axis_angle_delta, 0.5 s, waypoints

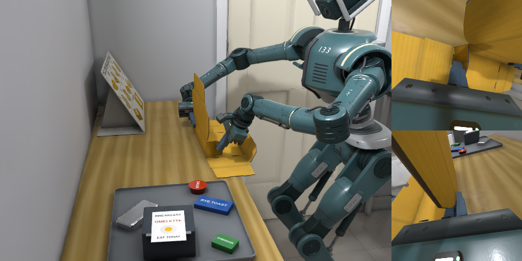R 545 -108 853, -2 94 -33, 100 2 0, 2. L 490 105 843, 43 -32 -84, 2 -93 37, 0. Base. Camera 757 1356 1425, -13 -92 -38, -99 15 -1

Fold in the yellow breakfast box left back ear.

right position: 0.2 -0.1 -0.4; rotation: -0.61 -0.12 -0.78 1.2; gripper: 0.0
left position: 3.5 -4.5 0.2; rotation: 1.00 0.01 -0.04 15.9
base: 0.0 0.0 0.0
